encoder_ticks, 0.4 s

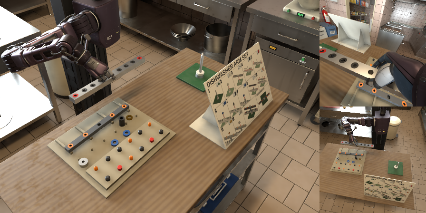R joints 113 111 -91 135 97 -64 45, 336 -303 218, 10 48 -87, 99 -16 2, 17, tips 13 20 104, 12 62 105, 5 38 53, -8 35 48, -18 35 43. Torso joints 672. Base. Camera 981 -1005 913, -37 64 -68, 86 51 1
3337,3313,1017,3586,3156,1320,2560,17,13,20,104,12,62,105,5,38,53,-8,35,48,-18,35,43,672,0,0,2048

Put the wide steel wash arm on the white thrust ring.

3308,3080,1064,3650,3018,1319,2901,2,15,49,94,17,33,95,5,37,53,-8,36,47,-17,34,43,672,0,0,2048
